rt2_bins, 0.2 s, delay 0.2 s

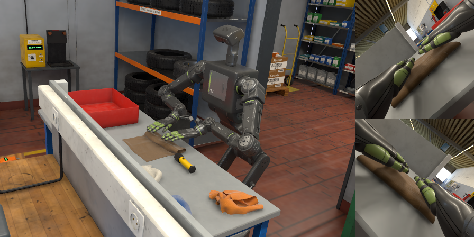R 409 -70 850, 45 15 -88, 83 27 48, 29, tips 56 104 75, 27 144 97, 4 153 102, -17 145 98, -40 122 87. L 386 60 850, 46 -8 -88, -87 15 -47, 30, tips 55 -104 75, 26 -143 97, 4 -153 102, -18 -145 98, -40 -123 85. Base. Camera 1341 1493 1670, -52 -78 -36, -85 53 8

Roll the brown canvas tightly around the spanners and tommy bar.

0 127 127 120 129 125 128 176 128 128 128 128 128 128 128 128 128 128 128 128 128 128 128 127 128 121 127 125 127 176 128 128 128 128 128 128 128 128 128 128 128 128 128 128 128 128 128 128
